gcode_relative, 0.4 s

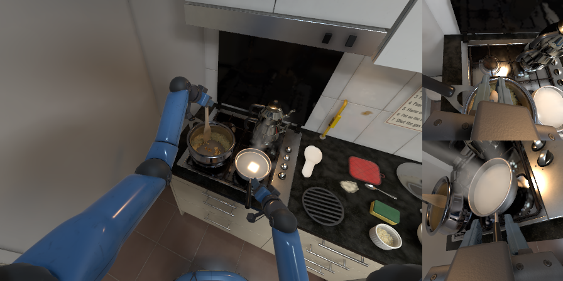R 464 -197 200, 82 8 -57, -32 -76 -56, 42. L 795 10 366, 54 -45 -72, -64 -77 0, 14. Base. Head 0 50. Camera 108 0 911, 64 0 -77, 0 -100 0

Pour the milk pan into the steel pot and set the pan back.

T2 G91 G1 X-29.7 Y39.1 Z0.4 A0.0 B0.0 C0.0 S0.2
